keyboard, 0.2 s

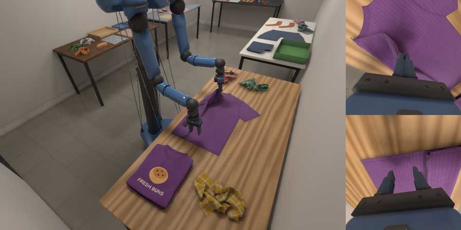R 119 902 792, 12 99 -8, -83 14 54, 50. L 355 846 1189, 13 99 -8, -14 -7 -99, 4. Base. Camera 1798, -3 68 73, 100 4 0

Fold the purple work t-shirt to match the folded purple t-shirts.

L> a19 r18 w21 k1 q6 z2
